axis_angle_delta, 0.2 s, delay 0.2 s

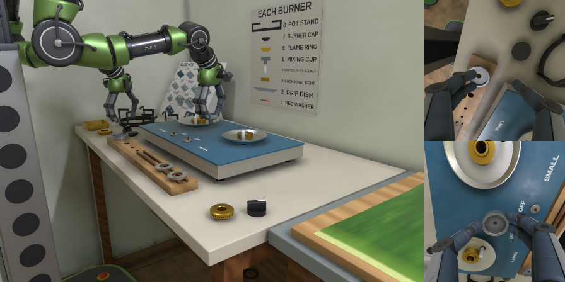R 399 -276 948, -1 1 -100, -100 -9 1, 39, tips 0 -28 145, 12 27 147, -12 28 146. L 277 59 916, 0 -1 -100, 99 13 0, 60, tips 0 39 146, 12 -38 147, -12 -38 146. Base. Camera -264 -991 1131, 65 71 -27, 73 -69 -3

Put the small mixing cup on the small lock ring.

right position: 2.5 -9.4 -0.3; rotation: -0.03 -0.02 -1.00 13.2; gripper: 2.4; thumb: 0.0 1.0 -0.2; index: 0.0 -0.8 -0.2; middle: 0.0 -0.8 -0.2
left position: 0.0 0.0 0.0; gripper: 6.1; thumb: 0.0 0.0 0.0; index: 0.0 0.0 0.0; middle: 0.0 0.0 0.0
base: 0.0 0.0 0.0
